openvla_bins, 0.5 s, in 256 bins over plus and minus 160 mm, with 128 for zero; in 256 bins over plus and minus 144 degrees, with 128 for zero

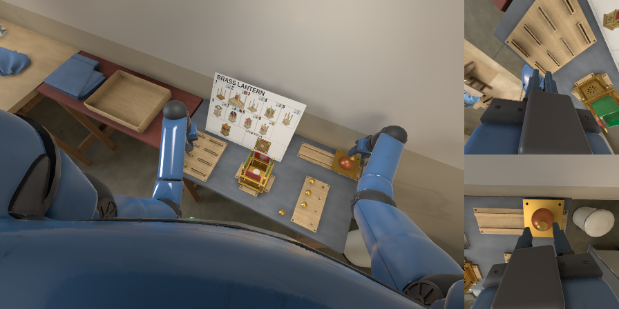R 546 -1 913, 5 26 96, 97 23 -11, 44. L -179 -36 866, 0 44 90, 98 -16 8, 13. Base. Camera 932, 0 -45 -89

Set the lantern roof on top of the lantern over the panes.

129 139 150 128 128 128 119 128 128 128 128 128 128 36 128 128 128
